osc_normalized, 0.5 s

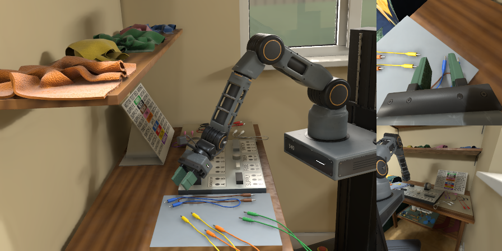R 657 46 101, 78 29 -56, 39 -92 6, 34. Base. Camera 1025 1191 676, -32 -90 -31, -93 35 -6

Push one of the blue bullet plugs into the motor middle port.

[0.033, 0.003, -0.222, 0.076, 0.018, -0.149, 0.28, 0.000, 0.000, 0.000]
